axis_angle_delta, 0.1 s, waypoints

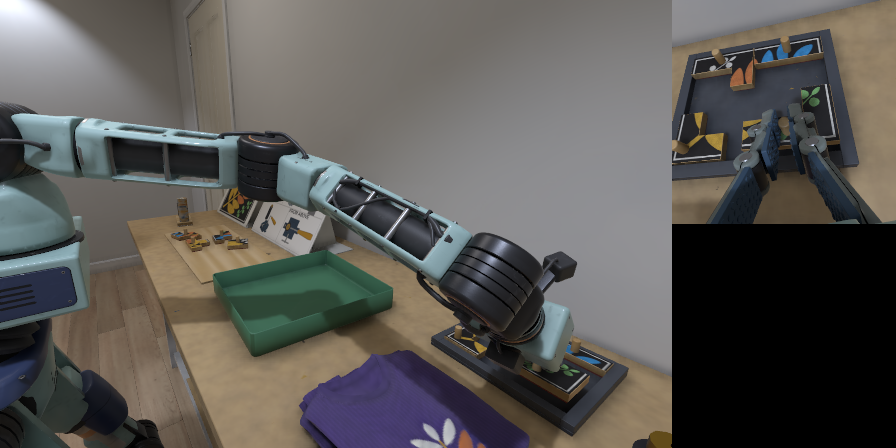R 619 -476 72, 75 7 -66, 10 -100 1, 11. Base. Camera 137 -635 385, 57 78 -27, 81 -59 0

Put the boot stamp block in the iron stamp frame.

position: 0.0 0.0 -0.8; rotation: -0.16 -0.62 -0.77 1.0; gripper: 0.0
base: 0.0 -0.1 0.0
